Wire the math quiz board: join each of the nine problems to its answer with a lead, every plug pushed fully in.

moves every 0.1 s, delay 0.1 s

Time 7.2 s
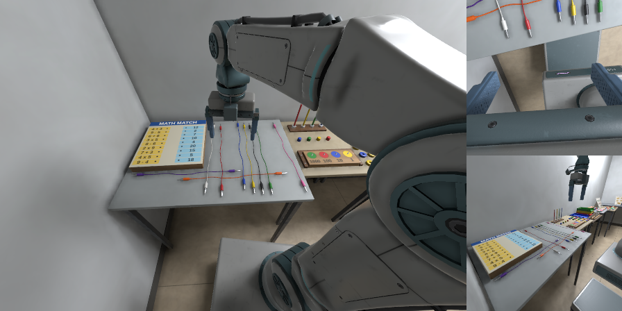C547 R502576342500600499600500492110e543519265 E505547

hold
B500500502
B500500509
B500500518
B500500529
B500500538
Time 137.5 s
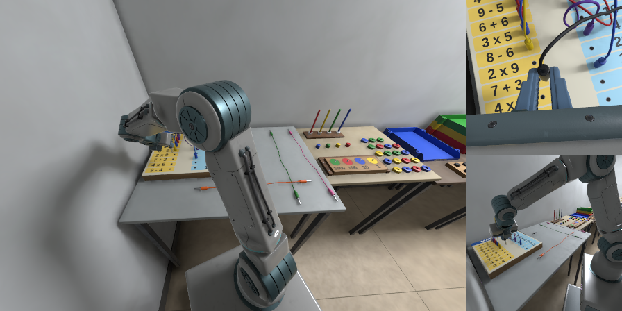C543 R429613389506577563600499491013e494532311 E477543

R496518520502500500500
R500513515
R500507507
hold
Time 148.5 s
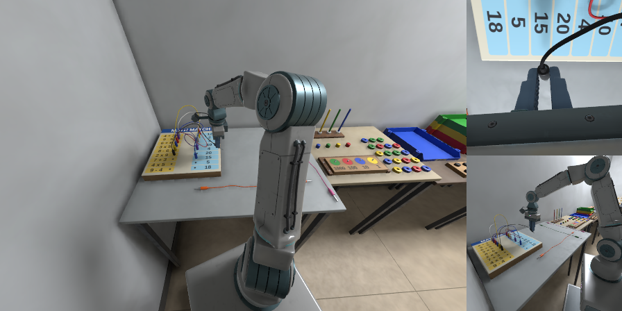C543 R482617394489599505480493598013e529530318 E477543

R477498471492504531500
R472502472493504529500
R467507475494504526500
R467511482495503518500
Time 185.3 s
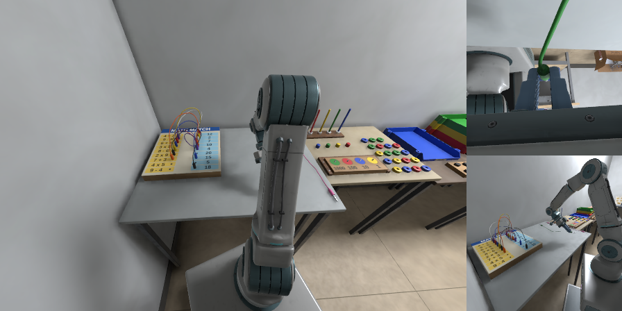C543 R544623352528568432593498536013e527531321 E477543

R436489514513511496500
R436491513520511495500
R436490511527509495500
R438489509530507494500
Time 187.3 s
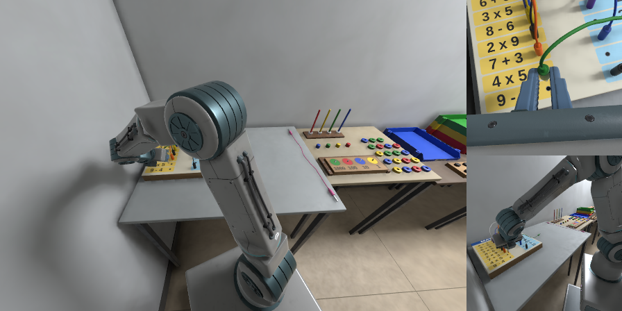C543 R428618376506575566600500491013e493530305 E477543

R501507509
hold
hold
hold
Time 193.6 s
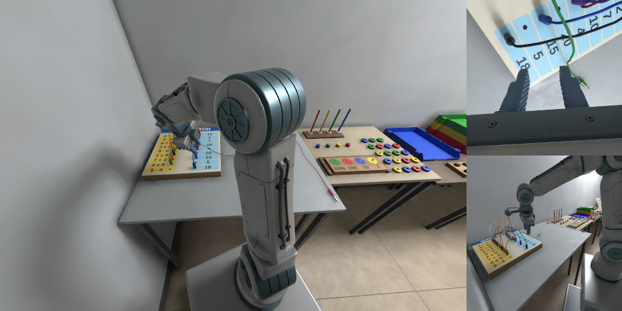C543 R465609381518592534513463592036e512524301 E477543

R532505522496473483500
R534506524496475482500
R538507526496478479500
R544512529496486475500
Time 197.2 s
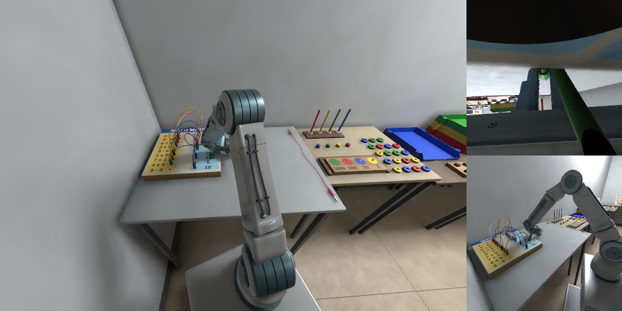C543 R514642413565567536452500588013e507543336 E477543

R494464496496501510500
R489460495493503517500
R483462494491505524500
R477471495489506528500
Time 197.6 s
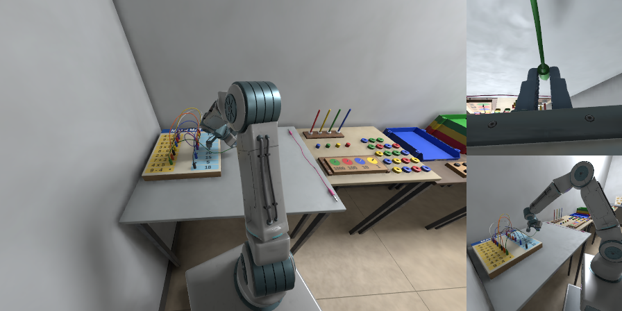C543 R510628411553580529455498589013e513536329 E477543

R474481496489507530500
R471491496489507531500
R470496495489508531500
R470499495489508531500e524507510
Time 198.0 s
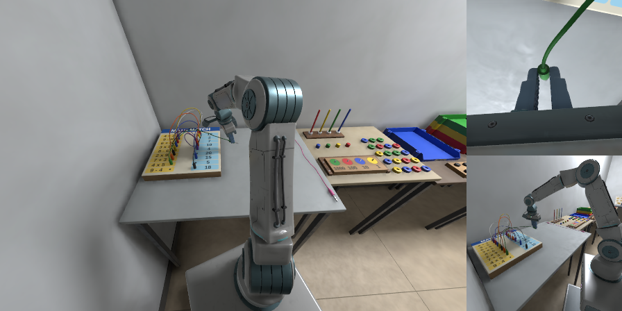C543 R499620408517598511465495594013e521534326 E477543

R469501495490508531500e525508511
R470503494490508531500e526508510
R469503494491509531500
R470504494492509531500
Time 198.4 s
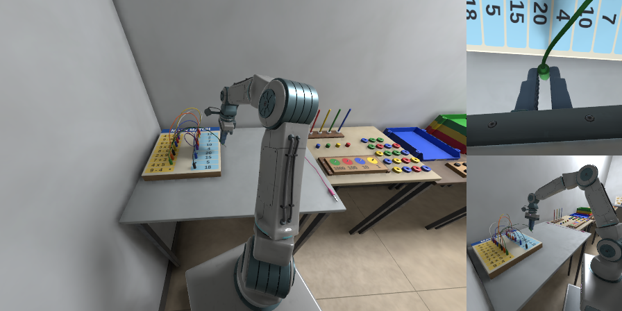C543 R486620406474597497478497597013e531536330 E477543

R469505493493509530500
R460506493495508526500
R452505493496506520500
R452504494498503511500
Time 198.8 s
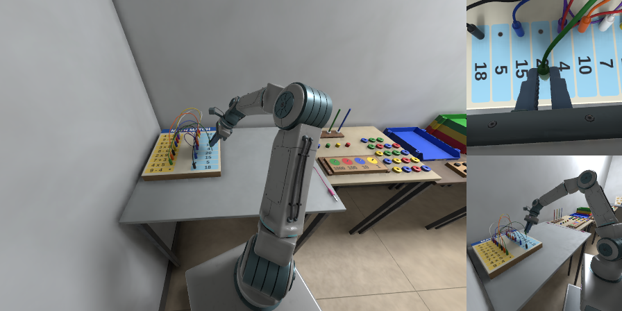C543 R471622403439579494490499599013e540540333 E477543

R460502495
R471501497
R480501499
R491500500
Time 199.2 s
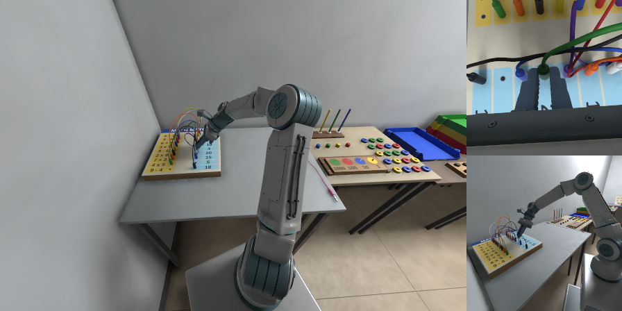C543 R457622402434575494491500600013e538542337 E477543

hold
hold
hold
R501503500500500501500
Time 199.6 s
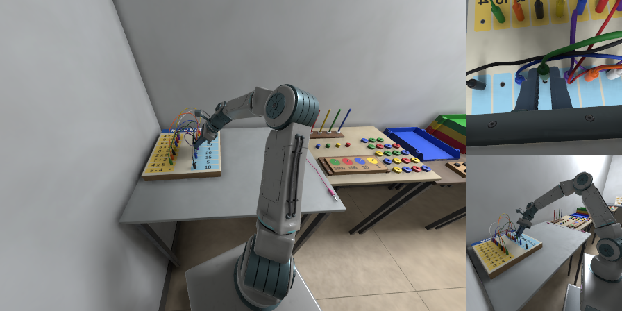C543 R455622402434575495492500600013e536542337 E477543

R501505499
R501508499500500501500
R501510500500500501500
R501512500
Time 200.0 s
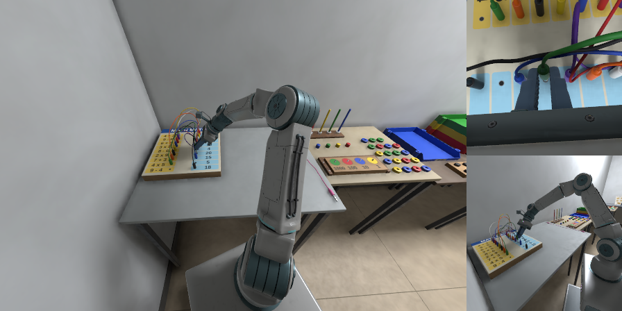C543 R455625401433574495492500600013e537543338 E477543

R500513500
R500513500
R500515500
R500515500
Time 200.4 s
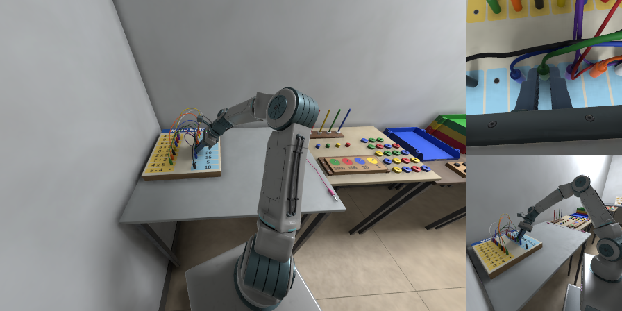C543 R455629401432573494492500600013e538545340 E477543

R500518500
R500515500
R500513500
hold
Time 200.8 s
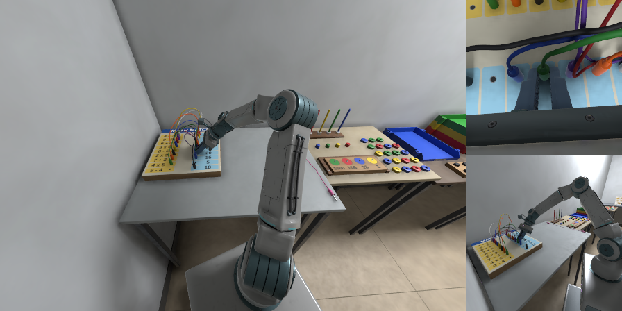C543 R455632402431573495492499600013e539547342 E477543

hold
R500513500
hold
R500512500
R500506500
R500500500
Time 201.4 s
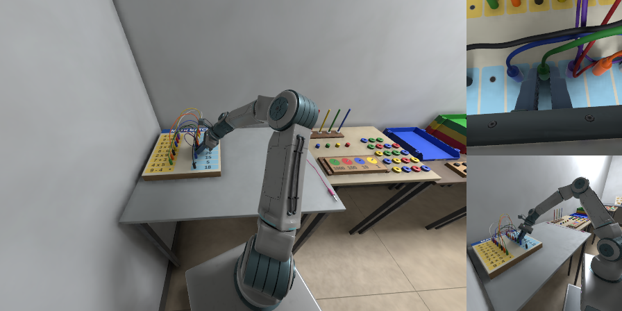C543 R455632402431572495492499600013e539547343 E477543

R501499500
R500498500500500499510
hold
hold
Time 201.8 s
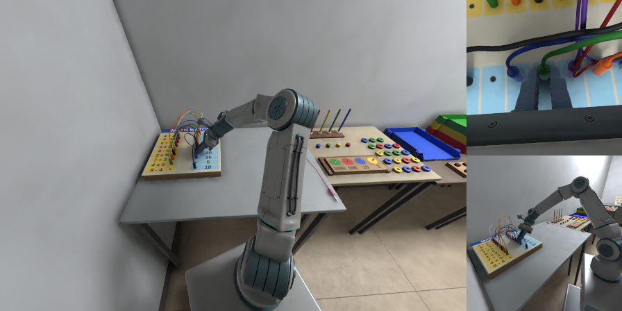C543 R455632401432574494492500600023e539546341 E477543

R501500501
hold
hold
hold
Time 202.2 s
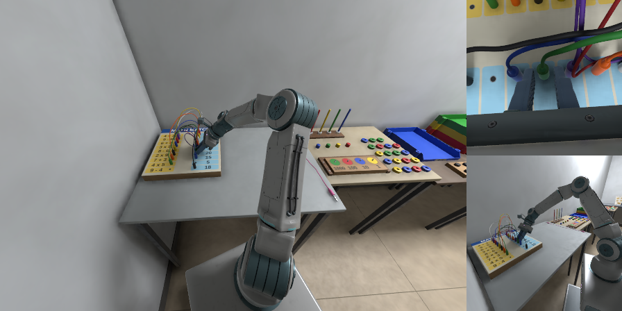C543 R455631401433574494492500600023e539546341 E477543

R504496500
R510489500
R519478501
R527469501499500499500
R536461502496502497500
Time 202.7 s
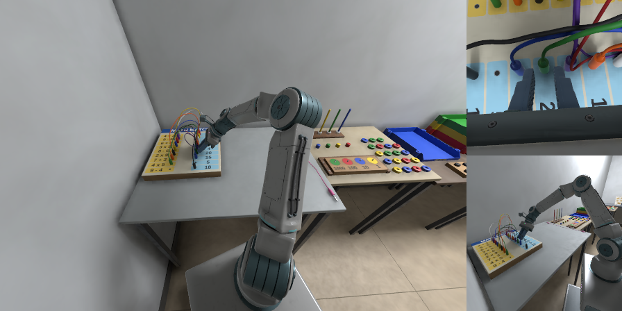C543 R459627402433574494492500600023e540544338 E477543

R543458501493504495500
R551461497491508492500
R556468492490511488500
R560480486489514483500
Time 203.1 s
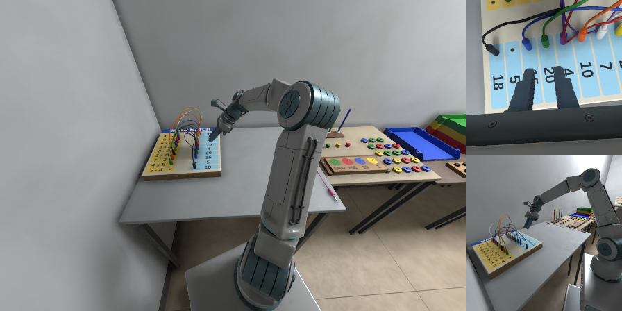C543 R477611402437578492498508600023e542537328 E477543

R563491481488516480513
R565500477488518478500
R566503476489518477500
R566506475489518478500
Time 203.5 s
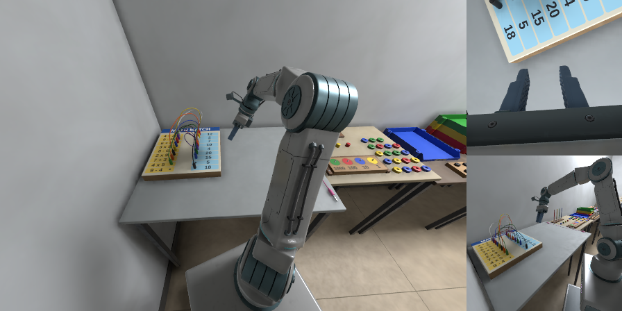C543 R502605395458590491524521595036e539530316 E477543

R567506475489518478500
R567506475489518478500
R566506476488519478500
R566507476488519479500
